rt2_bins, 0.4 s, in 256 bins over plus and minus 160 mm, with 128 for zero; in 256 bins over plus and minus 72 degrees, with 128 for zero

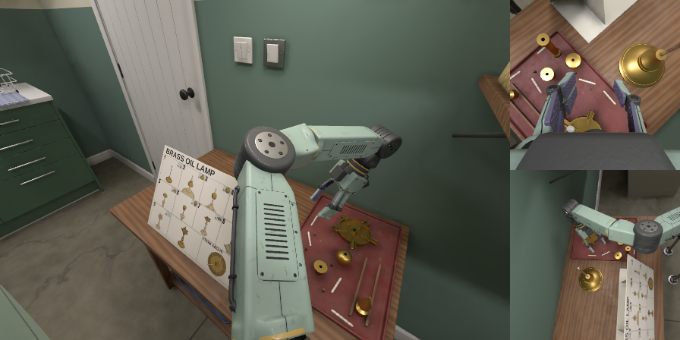R 732 93 143, -34 40 -85, 75 66 1, 64. Base. Camera 232 43 615, 70 40 -59, 50 -87 0

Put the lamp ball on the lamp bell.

0 100 80 123 127 127 156 120 128 128 128
